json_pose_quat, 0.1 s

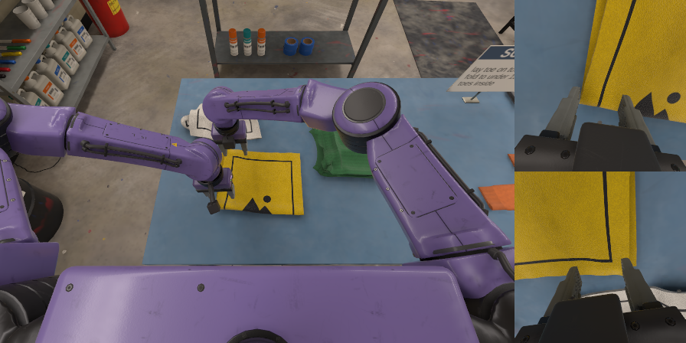R 509 72 907, 0 -8 -100, 0 100 -8, 56. L 363 107 897, 0 -8 -100, 1 -100 8, 54. Base. Head 0 63. Camera 113 0 1534, 45 0 -89, 0 -100 0
{"right": {"position": [0.509, 0.072, 0.907], "rotation": [0.001, 0.000, -0.999, 0.040], "gripper": 0.056}, "left": {"position": [0.363, 0.107, 0.897], "rotation": [0.039, 0.999, 0.005, 0.002], "gripper": 0.054}, "base": [0.000, 0.000, 0.000], "head": [0.000, 1.100]}

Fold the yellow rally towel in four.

{"right": {"position": [0.509, 0.099, 0.898], "rotation": [0.000, 0.002, -0.999, 0.039]}, "left": {"position": [0.362, 0.108, 0.897], "rotation": [0.042, 0.999, 0.007, 0.001]}}
